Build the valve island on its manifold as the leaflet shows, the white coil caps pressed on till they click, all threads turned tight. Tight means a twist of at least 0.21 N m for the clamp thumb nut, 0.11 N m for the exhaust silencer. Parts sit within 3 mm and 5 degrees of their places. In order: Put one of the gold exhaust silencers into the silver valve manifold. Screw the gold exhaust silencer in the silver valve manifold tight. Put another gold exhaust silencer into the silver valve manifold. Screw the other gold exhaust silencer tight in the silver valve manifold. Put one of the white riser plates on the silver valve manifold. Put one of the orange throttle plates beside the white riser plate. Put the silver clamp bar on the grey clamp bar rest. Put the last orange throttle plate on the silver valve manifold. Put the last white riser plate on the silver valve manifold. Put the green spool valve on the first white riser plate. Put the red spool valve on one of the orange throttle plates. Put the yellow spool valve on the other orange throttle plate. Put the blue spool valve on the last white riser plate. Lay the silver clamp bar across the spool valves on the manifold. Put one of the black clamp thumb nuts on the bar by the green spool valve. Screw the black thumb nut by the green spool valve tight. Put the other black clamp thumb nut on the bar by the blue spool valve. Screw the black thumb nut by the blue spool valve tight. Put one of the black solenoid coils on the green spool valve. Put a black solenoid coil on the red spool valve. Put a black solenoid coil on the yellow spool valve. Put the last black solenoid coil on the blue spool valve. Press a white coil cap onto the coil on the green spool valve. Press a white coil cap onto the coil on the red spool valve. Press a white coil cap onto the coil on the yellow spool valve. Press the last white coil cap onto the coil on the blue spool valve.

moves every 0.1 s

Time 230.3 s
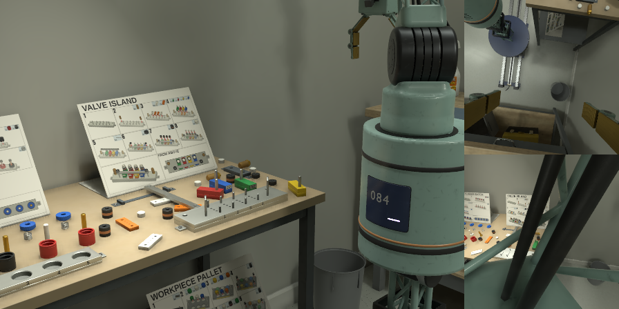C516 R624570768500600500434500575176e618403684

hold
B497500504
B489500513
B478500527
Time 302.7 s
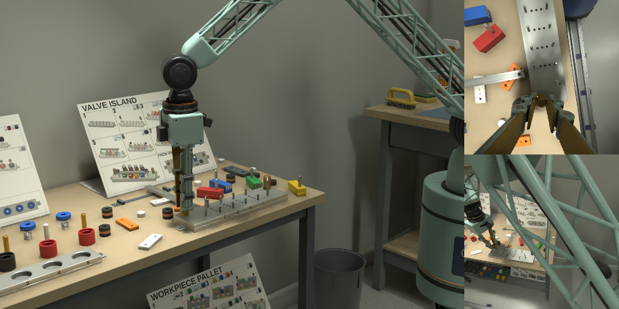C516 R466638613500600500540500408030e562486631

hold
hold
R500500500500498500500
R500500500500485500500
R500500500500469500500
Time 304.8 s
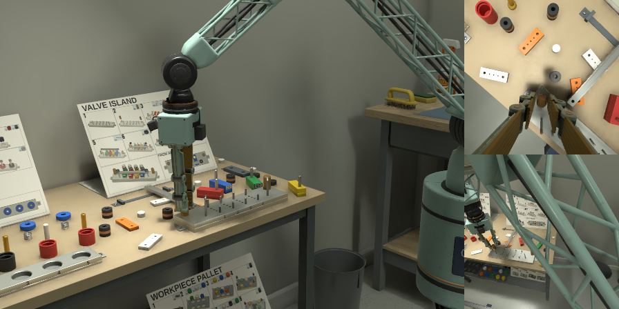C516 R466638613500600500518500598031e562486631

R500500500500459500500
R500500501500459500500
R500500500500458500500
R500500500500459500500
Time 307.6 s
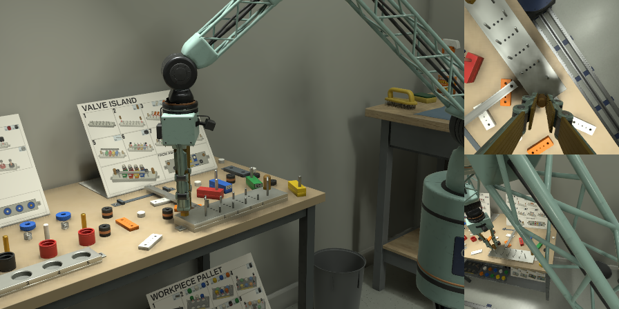C516 R466638613500600500496500400021e562486631

R500500500500511500500
R500500500500527500500
R500500500500538500500
R500500500500541500500
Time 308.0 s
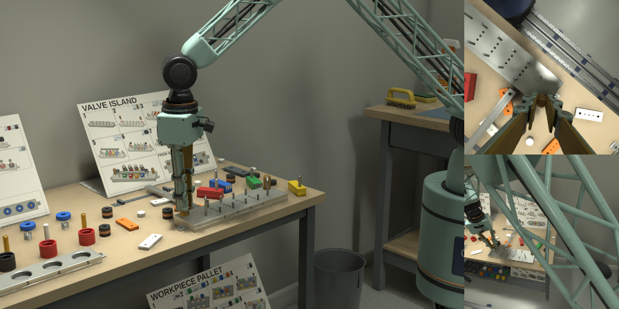C516 R466638613500600500463500407020e562486631

R500500500500542500500
R500500500500542500500
R500500500500541500500
R500500500500541500500
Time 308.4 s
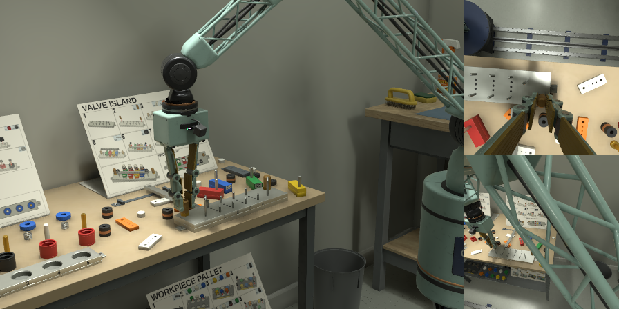C516 R466638613500600500420500440020e562486631

R500500500500542500500
R500500500500542500500
R500500500500541500500
R500500500500541500500
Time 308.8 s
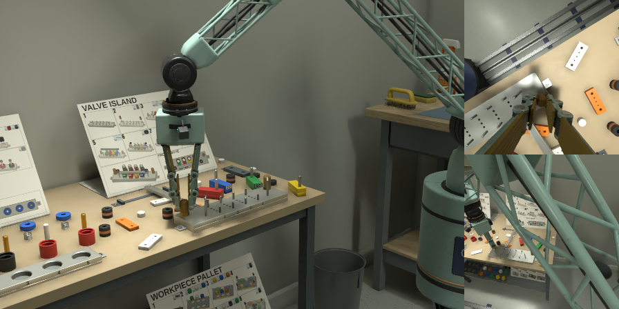C516 R466638613500600500400500497020e562486631

R500500500500541500500
R500500500500541500500
R500500500500542500500
R500500500500542500500
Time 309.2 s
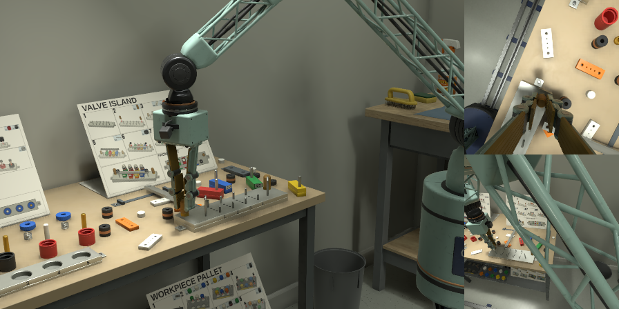C516 R466638613500600500421500561020e562486631

R500500500500541500500
R500500500500541500500
R500500500500542500500
R500500500500542500500
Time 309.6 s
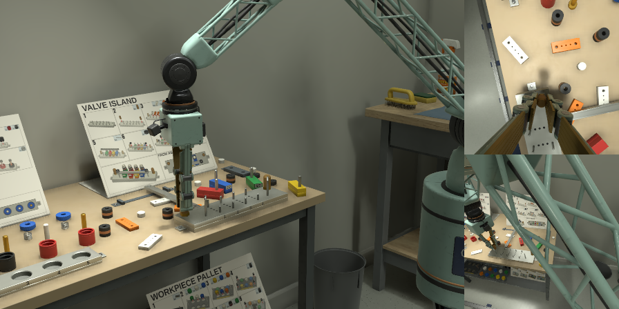C516 R466638613500600500471500596020e562486631

R500500500500541500500
R500500500500541500500
R500500500500542500500
R500500500500542500500
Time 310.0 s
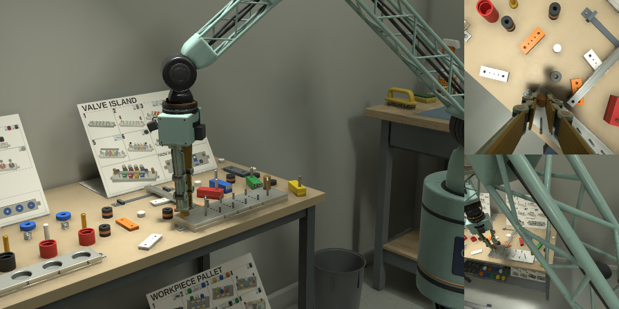C516 R466638613500600500532500595020e562486631

R500500500500542500500
R500500500500541500500
R500500500500541500500
R500500500500541500500
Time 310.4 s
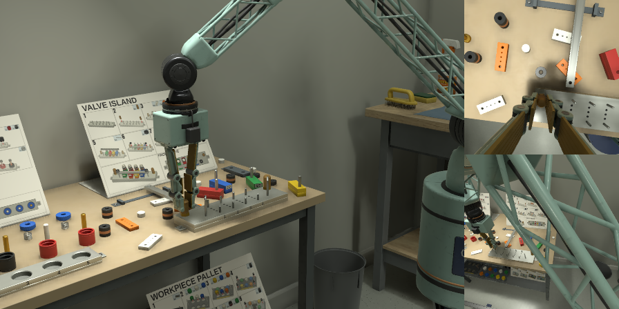C516 R466638613500600500581500559020e562486631

R500500500500541500500
R500500500500542500500
R500500500500542500500
R500500500500541500500
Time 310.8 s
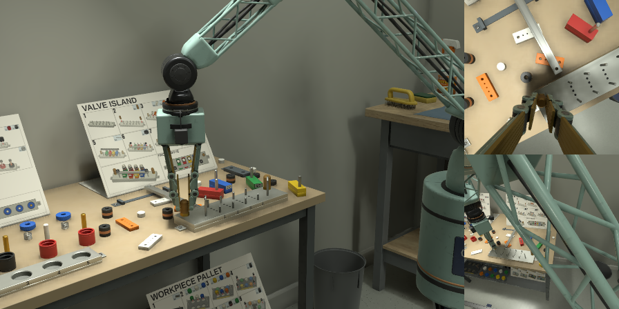C516 R466638613500600500600500509020e562486631

R500500500500541500500
R500500500500542500500
R500500500500542500500
R500500500500541500500
